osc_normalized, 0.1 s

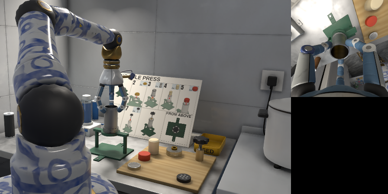R 575 175 954, 0 -1 -100, -87 -49 0, 46, tips 0 -30 146, 29 9 146, -26 20 146. Base. Camera -317 -340 1202, 90 38 -19, 40 -92 4

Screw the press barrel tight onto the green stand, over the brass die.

[0.000, -0.003, 0.060, 0.000, 0.001, -0.006, 0.34, 0.000, 0.000, 0.000, 0.000, 0.000, 0.000, 0.000, 0.000, 0.000, 0.000, 0.000, 0.000]
